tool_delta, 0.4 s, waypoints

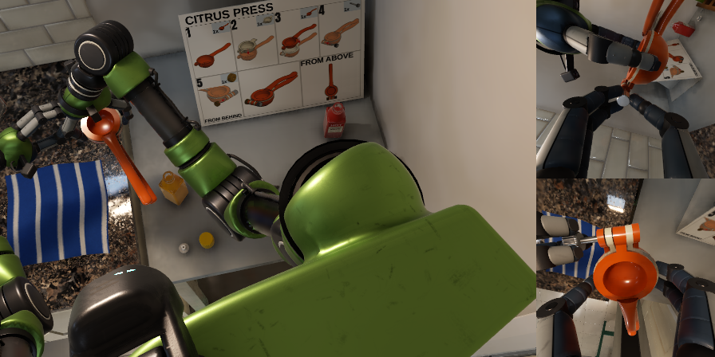R -328 1057 482, 0 100 0, 85 0 53, 70, tips 0 -43 145, 12 45 146, -12 42 146. L -399 1050 501, 80 -4 59, 15 98 -14, 6, tips 0 12 145, 12 -12 145, -12 -9 146. Base. Camera 1347, 0 94 33, 100 0 0

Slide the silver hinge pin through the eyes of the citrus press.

R500500499500500500485t500532493i500471495m500474495 L501500512500500500494t500489495i500512494m500510496
